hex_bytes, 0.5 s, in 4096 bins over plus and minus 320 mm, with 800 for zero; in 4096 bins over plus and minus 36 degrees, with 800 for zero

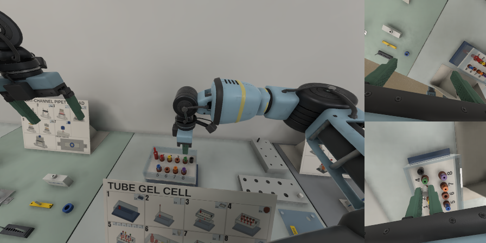R 13 373 317, 1 100 0, -11 0 -99, 13. L -366 205 293, 0 100 0, 99 0 17, 110. Base. Camera 1406, 0 60 80, 100 0 0

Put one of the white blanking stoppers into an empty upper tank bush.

74B8028D8800800800FFF800800800800800800000800800800
